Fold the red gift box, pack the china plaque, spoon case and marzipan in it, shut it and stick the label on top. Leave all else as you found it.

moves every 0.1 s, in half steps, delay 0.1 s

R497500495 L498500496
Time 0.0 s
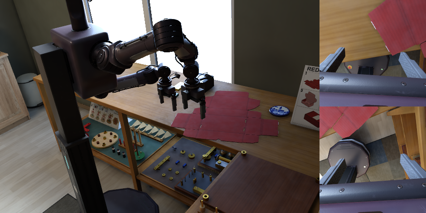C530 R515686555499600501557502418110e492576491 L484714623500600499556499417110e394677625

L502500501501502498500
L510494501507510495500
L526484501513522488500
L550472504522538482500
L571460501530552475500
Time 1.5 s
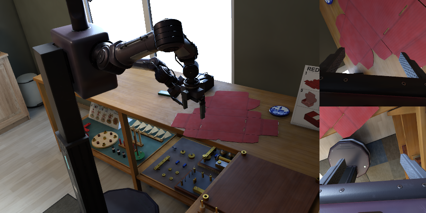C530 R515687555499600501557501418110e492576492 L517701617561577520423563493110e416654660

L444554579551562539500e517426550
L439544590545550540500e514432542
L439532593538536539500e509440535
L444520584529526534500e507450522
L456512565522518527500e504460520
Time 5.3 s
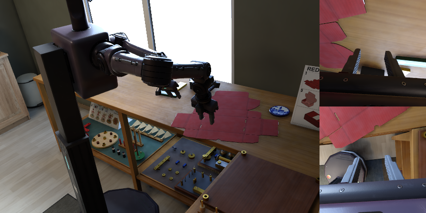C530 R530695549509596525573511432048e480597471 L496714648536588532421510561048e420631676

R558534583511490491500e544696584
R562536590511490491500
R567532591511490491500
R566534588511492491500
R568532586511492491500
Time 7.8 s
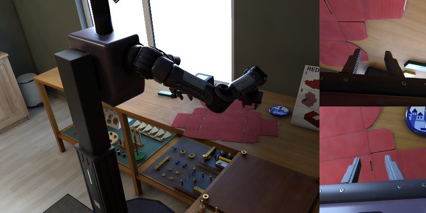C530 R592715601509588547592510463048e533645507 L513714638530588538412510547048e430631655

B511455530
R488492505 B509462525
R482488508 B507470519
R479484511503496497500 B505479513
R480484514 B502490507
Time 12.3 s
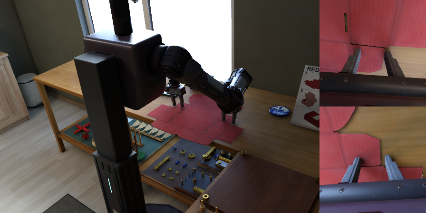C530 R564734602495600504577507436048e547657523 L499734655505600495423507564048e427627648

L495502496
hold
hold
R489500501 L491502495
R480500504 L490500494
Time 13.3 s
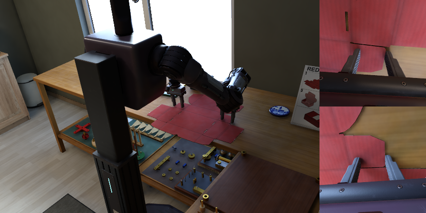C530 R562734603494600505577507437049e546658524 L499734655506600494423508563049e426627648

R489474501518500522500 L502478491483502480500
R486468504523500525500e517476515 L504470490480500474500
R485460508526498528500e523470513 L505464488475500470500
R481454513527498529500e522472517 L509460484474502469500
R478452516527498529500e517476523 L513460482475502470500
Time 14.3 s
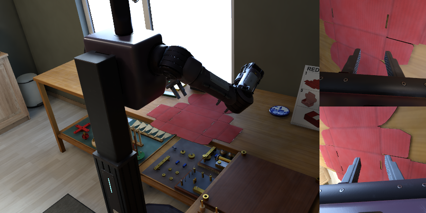C530 R554716610457583535564556447048e553652513 L507716649543583464436556552048e406627651

R451492531502500501500e507476562 L540496461
R454508531e501482568 L540510461
R457518531 L537520464
R462530525 L529532467
R467538516 L521540473
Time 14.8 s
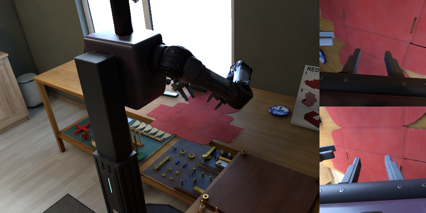C530 R543717619456582536563557448048e554650518 L518717639544582463437557552048e414630649

R472542510 L514544481
R481538507503498500500 L508540485
R486530504 L502534489
R486518501 L498522493
R493494496498500496500 L494498498503500503500
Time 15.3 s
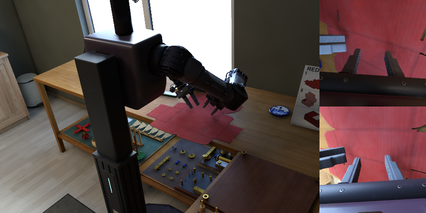C530 R538727623456582537563557448048e550654522 L522727636544582463437557552048e420635647

R502472489495500493500 L488476505505500507500
R513460482495500493500 L479464511505500507500
R517460478495498493500 L470464516505500507500
R524466473495498493500 L463472521506500508500
R528476471495500493500 L461480527506500508500
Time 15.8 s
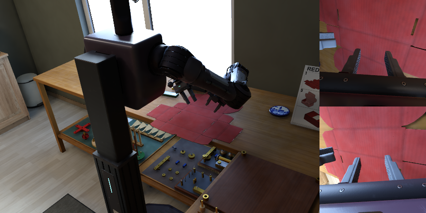C530 R543720619461586533566551445048e553651520 L518719640540586467434552555048e418631649

R529488470494500492500 L461492527508500509500
R525496469492498491500e512470535 L463502521509500511500
R507504461489500488500e514470526 L460506500509500514500
R486506453491500486500e514476515 L455508476509500514500
R466510436489500488500e510486495 L442510454511500512500
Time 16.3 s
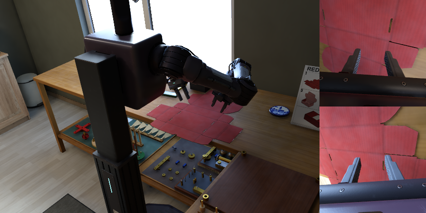C530 R550718611468591526570541442048e557646516 L509718645532591474430542558048e414626651

R455510421491500489500e506494484 L430512441509500511500
R452512415491500489500 L425512440509500511500
R459514416489500488500 L423514445511500512500
R473522412488500487500 L418522457511500515500e500500500
R484528409486500485500 L414528467512500516500
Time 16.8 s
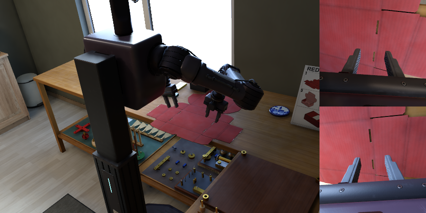C530 R539721589480597517575526438048e560643502 L489721629521596484425527561048e404626651

R488530414486500485500 L419530471512502516500
R485530420489500485500 L423532469511502515500
R480532426492500488500 L430532468511500512500
R479530436492500491500 L440530468508500509500
R486520461494500495500 L462522480505500507500
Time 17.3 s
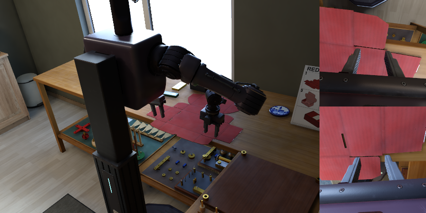C530 R535728569492599507577511437048e559642491 L470728622509599493423511563048e398627650

hold
hold
L498502499
hold
hold
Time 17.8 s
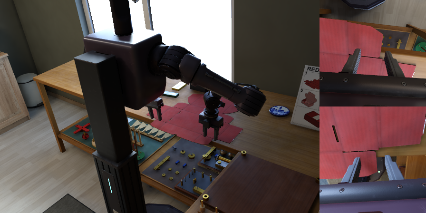C530 R533731564494600505577507436048e558643489 L466731620506600495423508563048e398629649

L496502499
L494502500
R500502497
hold
hold
R508480507 L505480510
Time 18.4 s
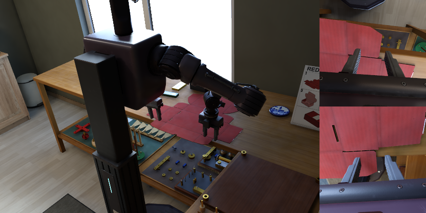C530 R533731564494600505577507436048e558642489 L465731620506600495423508563048e397628649

R520462523e516490549 L519462524
R540470551e526478579 L542470553
R560488577e525478602 L562490578
R574500589e515486610 L571502589
R572506590e501498610 L571506589
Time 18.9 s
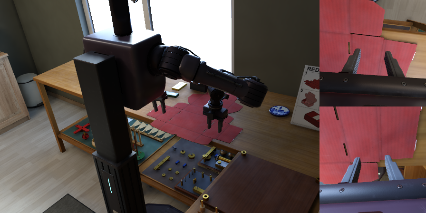C530 R540725572494600505577507436048e563637499 L472725629506600495423508563048e402625651

R568510586e490506614 L569510585
R563514580 L565514581
R551524563 L549524565500502500500
R534528543 L534530546
R515520519 L514520520
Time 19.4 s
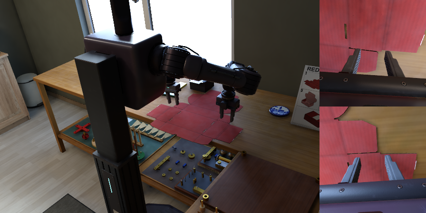C530 R561729599494600504577507436048e562637520 L493729655506600494423508564048e419626650

L499506502
hold
hold
R493516499 L497516495
R490528502 L501528493
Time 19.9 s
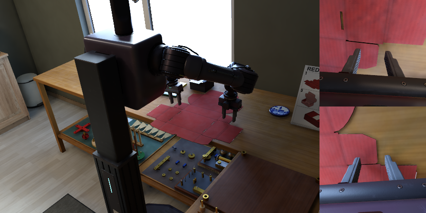C530 R563731601495600505577507436048e561638523 L495731658506600495424508564048e422627649

R485520505 L505522488
R481504507 L507506483
R478504510502498501500 L509504481
R481502507 L509504484
R483498507503498505500 L505500488497500497500
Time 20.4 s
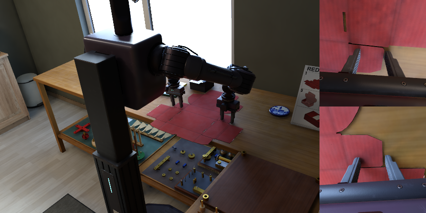C530 R561734603495600504577506436049e559639526 L498734656505600495423507564049e425629648

R492494501506500508500 L501494490492500493500
R492486501512500513500 L501486490486500485500
R489476501517500520500 L501476490483500480500
R486466501522500527500 L502468489480500474500
R483460504525498530500 L505462488475500470500
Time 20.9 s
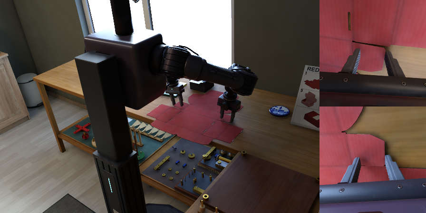C530 R561732604487599511576517437049e560639522 L498732655513598488424518562049e419628649

R478458507526498531500 L508460485474502469500
R477456511527498529500 L512460484475502470500
R470458516523498525500 L519460479480500474500
R467462519518500522500e496498534 L521462476483500480500
R462468522512500516500 L525468471486500485500
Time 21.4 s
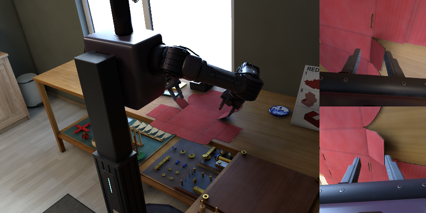C530 R558721606463588531568548444048e562639511 L502720653537587469433549556048e406628650

R462474525508500509500 L529476470492500491500
R456484528 L536486462
R454496531 L539496459e575506497
R454508531 L540508461
R456520528 L537520464
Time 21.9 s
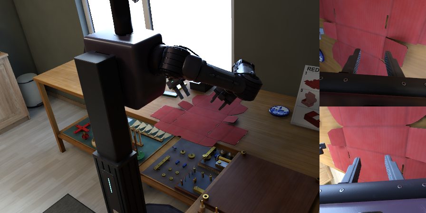C530 R548715614456582536564557448048e561640514 L510715645544582463437557552048e409629650

R460532524 L529532467
R470540519 L521540473
R478542510 L513544479
R485540505 L508542485
R487534502 L504534490
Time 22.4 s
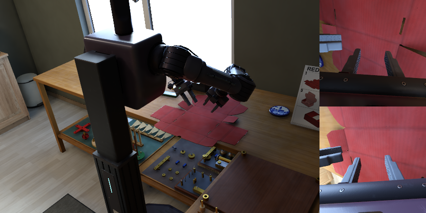C530 R539723622456582536564557448048e557645521 L520723637544582463437557553048e418634647

R490522499 L499522492
R497496495498500499500 L494498498503500503500
R505474488497500495500 L486476504505500507500
R512462481495500493500 L479464511505500507500
R516460476494498492500 L471464517505500507500
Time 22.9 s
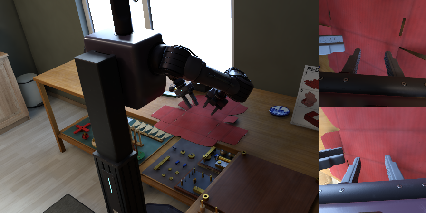C530 R539726622458584535564555447048e556645522 L520725637542584465436555553048e420635647

R524468470494498492500 L463470524506500508500
R528478468495500493500 L459480525506500508500
R529490467492500493500 L461492527508500509500
R526498467491500492500 L462502519508500509500
R507506461489500488500 L460506500509500511500
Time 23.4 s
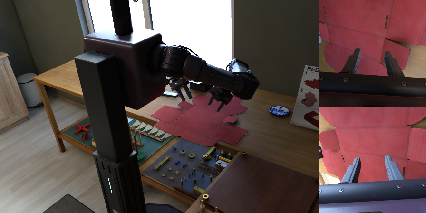C530 R547718615464588530568547444048e560641518 L512718644536588470432547556048e414628650

R486510450489500485500 L453508477511500515500
R466510436491500486500e501498498 L442510454511500515500
R455510423491500489500e502500489 L432510440509502511500
R454512416491500489500e500504484 L425512440509500511500
R458514415491500489500 L423516445511500512500
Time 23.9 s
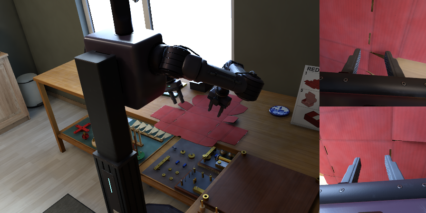C530 R543720600475594521573533440048e562639509 L498720637526594478428534560048e407627650

R473520412488500487500 L418522457511500515500
R486526410486500485500 L414528467512500516500e498502499
R486530413486500485500 L416530471512500516500e503502500
R484532419488500487500 L423530469511500515500
R481532427491498486500 L430532468511500512500
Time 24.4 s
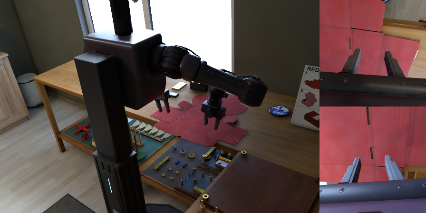C530 R536725577487599511576517437048e562638497 L476725626513599489424517563048e398627650

R480530435491498489500 L440532468508500509500
R486520461 L465522480505502507500
R493508486 L487508494
hold
hold
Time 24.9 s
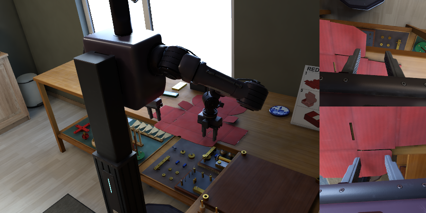C530 R532731564494600505577508437048e561639491 L465731620506600495423507564048e396629649

hold
hold
R509502468508502507500 L512502468492500491500
R518506444515502516500 L525506445486502482500
R511516457517502520500 L517516456483502480500
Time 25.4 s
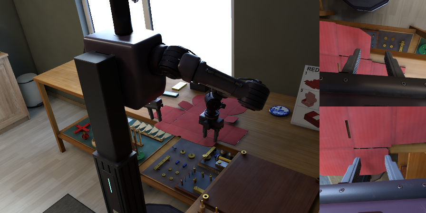C530 R534731560490599508576513436048e561637487 L467731616510599491424514563048e395630648

R502524486518500519500 L507524480485500481500
R492520506511500512500 L505520494491500486500
R485508511 L511508494
R482502511 L512502489
R485502508 L512502486
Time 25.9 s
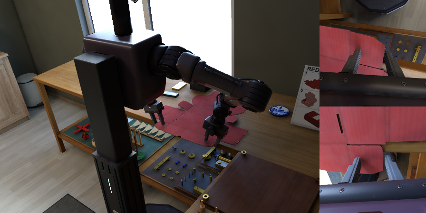C530 R533734559479596517574527438048e559632477 L471734611521596482427528562048e391632646

R488498505 L506498487
R488492505 L505492488
R489486506 L505484491
R489480506 L508480491
R488474508503500500500 L509476489498500499500
